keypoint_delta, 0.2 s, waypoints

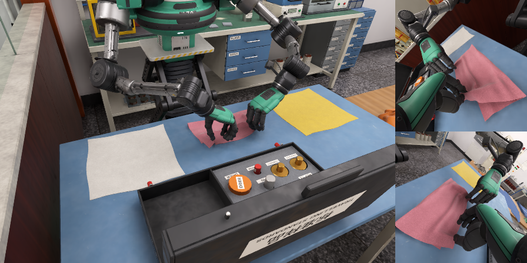R 71 513 650, 2 100 1, 90 -2 43, 24, tips 15 27 124, 21 66 126, 4 67 126, -12 66 122, -27 69 109. L 205 514 714, -2 100 -2, 90 2 43, 0, tips 15 -50 120, 26 -56 126, 4 -57 125, -12 -50 121, -28 -52 109. Base. Camera 546, 0 61 79, 100 -1 0

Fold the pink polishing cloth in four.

R499506498485501493521499511t500487500i500512500m501512500r500513500l500512500 L501500500498501500498501500t504481490i494518492m501509496r500500500l500500500 B500500500
